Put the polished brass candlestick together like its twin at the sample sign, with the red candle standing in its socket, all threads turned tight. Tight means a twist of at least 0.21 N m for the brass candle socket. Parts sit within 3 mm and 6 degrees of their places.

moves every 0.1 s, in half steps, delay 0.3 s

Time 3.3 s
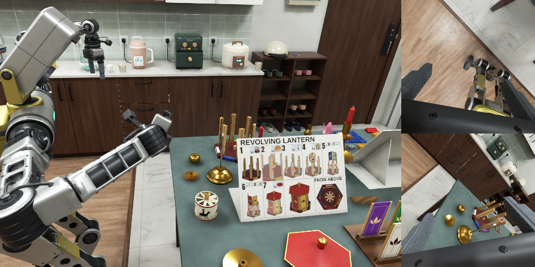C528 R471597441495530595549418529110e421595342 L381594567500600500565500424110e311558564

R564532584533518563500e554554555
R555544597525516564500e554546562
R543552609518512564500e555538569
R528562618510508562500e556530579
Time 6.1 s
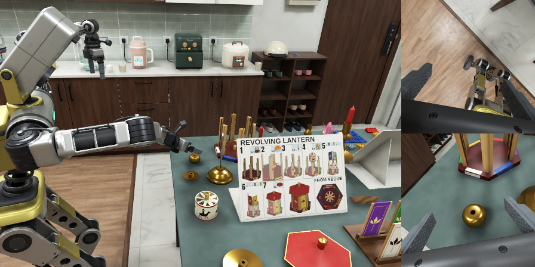C528 R494661523555557560573501432110e458592428 L381594567500600500565500424110e311558564

R507528509
R513550514
R519566518
R519566518
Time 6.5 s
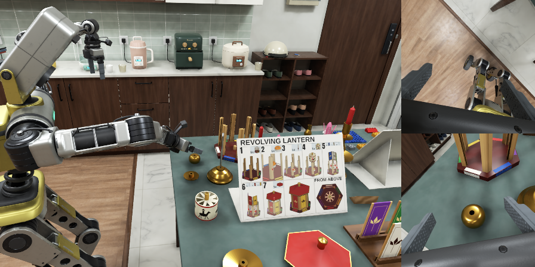C528 R495661523556558560573500432101e458593428 L380594567500600500565500424110e311558564

R516556516
R510536511
R504518505
R502506501
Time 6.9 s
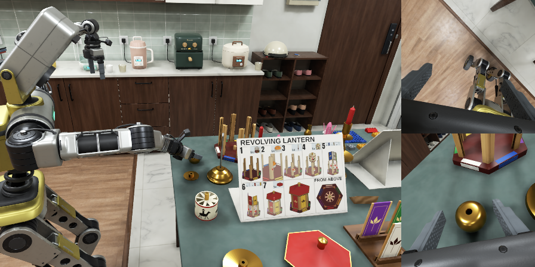C528 R498674526555558560573500432076e456603434 L381594567500600500565500424110e311558564

hold
hold
hold
R500500500500500500460
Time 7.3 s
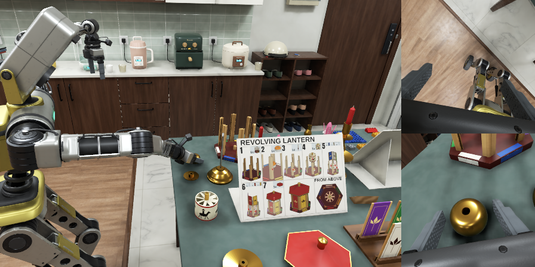C528 R500679528556558560573500432076e455608436 L381594567500600500565500424110e311558564

R500500500500500500460
R500500500500500500460
R500500500500500500490
R500500500500500500490
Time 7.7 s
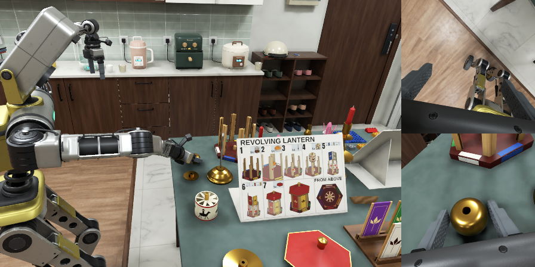C528 R499679528556558560573500432053e454608436 L381594567500600500565500424110e311558564

R500500500500500500490
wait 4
R500488500
R501474498
R505446496501504498500
R508424491501506498500
R514410480500510500500
R522404466500516500500e511438469
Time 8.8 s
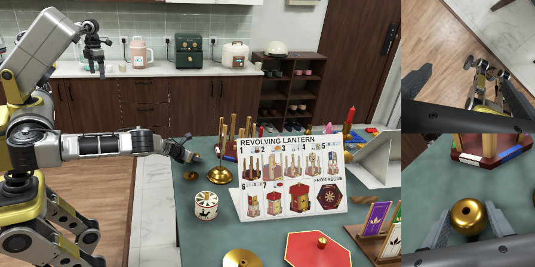C528 R499677528555558560573500432054e455606436 L381594567500600500565500424110e311558564

R529402454500520500500e509440457
R532400445500520500500e506436455
R531400439500520500500e501432452
R527402437500520500500e496434451
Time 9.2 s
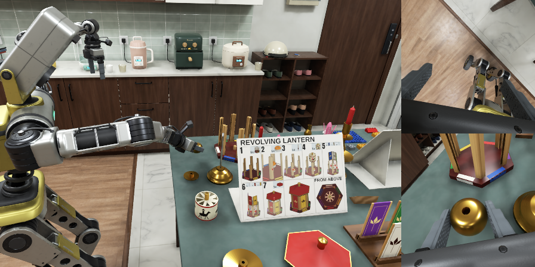C528 R502659523560557555568500426054e457593431 L381594567500600500565500424110e311558564

R524404435500520500500e492438451
R524406435501520498500e489444452
R521416440501518498500e488452458
R518430450500514500500
